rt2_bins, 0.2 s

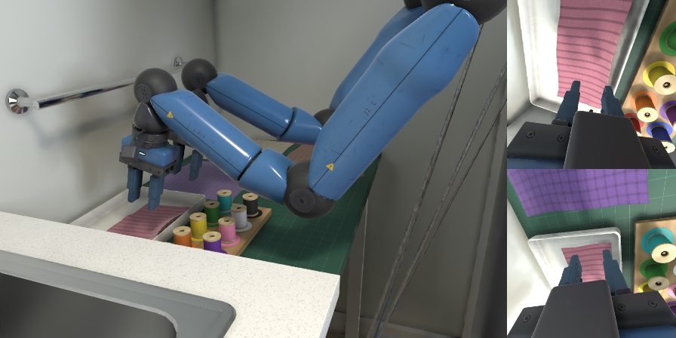R 592 1 95, 24 -2 -97, -97 9 -24, 35. L 607 165 96, 24 -2 -97, -97 9 -24, 35. Base. Camera 180 846 437, 26 -90 -35, -96 -27 -3

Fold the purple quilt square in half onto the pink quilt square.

0 129 105 127 128 128 128 160 129 106 127 128 128 126 160 128 128 128
